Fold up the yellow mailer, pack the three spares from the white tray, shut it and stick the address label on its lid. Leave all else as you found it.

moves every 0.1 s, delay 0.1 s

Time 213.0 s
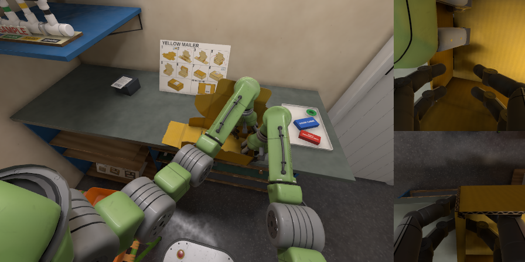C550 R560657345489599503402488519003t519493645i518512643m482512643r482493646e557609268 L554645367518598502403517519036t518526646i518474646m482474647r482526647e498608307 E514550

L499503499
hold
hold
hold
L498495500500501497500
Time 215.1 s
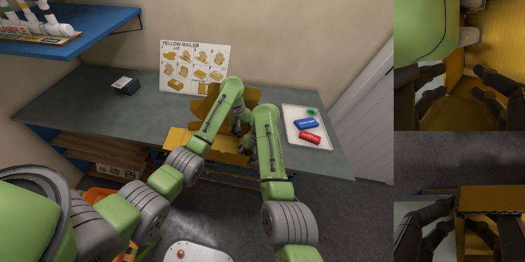C550 R559657345502600500402502520003t519493645i518512643m482512643r482494646e555608269 L555642367538593497410537521036t518526646i518474647m482474647r482526647e492611308 E514550

L500504498
L499504499
L499505500
L499506499
L499507499i500501500
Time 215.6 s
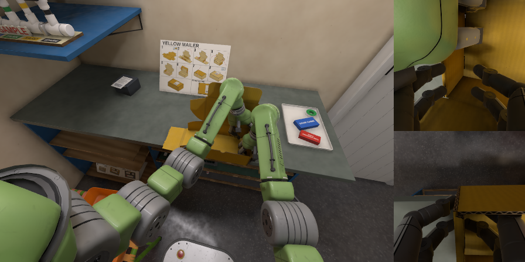C550 R559657345502600500402502520003t519493645i518512643m482512643r482493646e555608270 L555644367539592497410538521038t518526646i518472647m482474647r482526647e492612308 E514550

R499501499 L499508499
L499508499i500503500
hold
Li500504500m500501500
Li500505500
Li500505501
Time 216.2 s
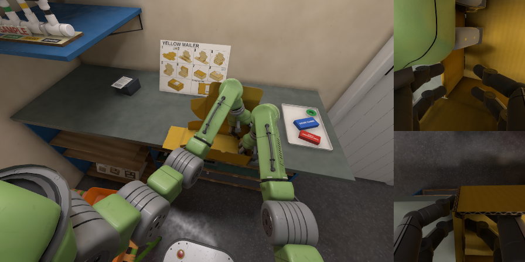C550 R559657346502600500402502520003t519493645i518512643m482512643r482493646e555608270 L555644367539592497410539521039t518526646i518472646m482474646r482526647e492612308 E514550

R500501499500500503500 L498507499501499504500i500505501
R500500499501500506500 L498506499501499506500i500506501
R500500498501500507500 L499506499501500508500
R500500498501500508500 L498505499501500509500i500507500m500502500
R500500499501500508500 L497506499502499509500i500508500
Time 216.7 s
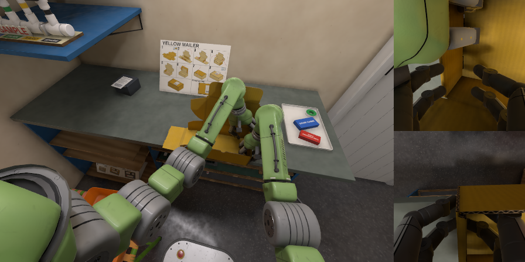C550 R559657345495600501402494520003t519493645i518512643m482512643r482493646e556609269 L555643367534594498408533521039t518526646i518471647m482473647r482526647e494610308 E514550

R500500499501500507500 L497506499502499509500i500509500
R500500499501500507500 L497507499502499508500i500510500m500503500
R500501499501500506500 L496509499502499507500
L496511499i500510499m500503500
L496512499500500504500i500510499
